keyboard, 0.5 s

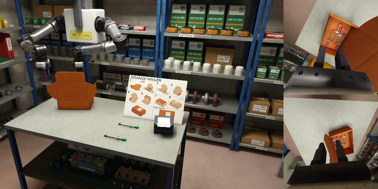R -681 488 1489, 0 100 7, 11 -7 99, 30. L -458 510 1587, 0 100 5, 21 4 -98, 30. Base. Camera 759, 1 39 92, 100 -2 0

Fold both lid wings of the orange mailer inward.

R> d20 f18 s26 q6 L> d80 s72 i1 e7 j1
